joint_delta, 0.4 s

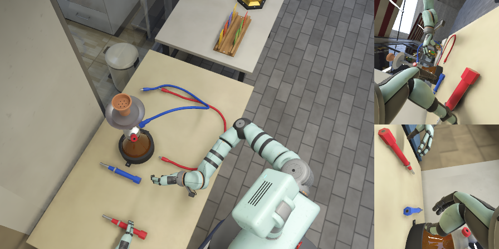R joints 75 33 -86 108 11 -72 79, 523 50 880, 69 -1 -72, 45 79 42, 30, tips 13 18 104, 18 61 105, 4 61 106. L joints 7 36 13 102 112 -80 -57, 466 311 835, 46 -25 -85, -27 87 -41, 81, tips 13 10 103, 18 -89 104, 3 -90 105. Torso joints 224. Base. Camera 137 306 2260, 30 -35 -89, -75 -66 0

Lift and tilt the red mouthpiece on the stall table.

R469478563492669313544499t500500500i500501500m500500500 L500501500501500500501500t500500500i500500500m500500500 B500500500
